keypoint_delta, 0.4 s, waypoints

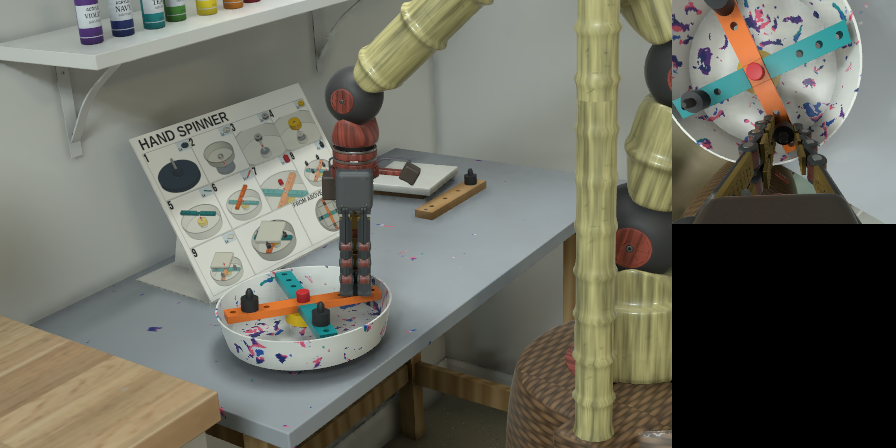R -17 614 1388, -6 100 -1, 5 1 100, 23. Base. Camera 703, -3 35 93, 100 8 0

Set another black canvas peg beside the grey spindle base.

R500505500518501530485498470 B500500500
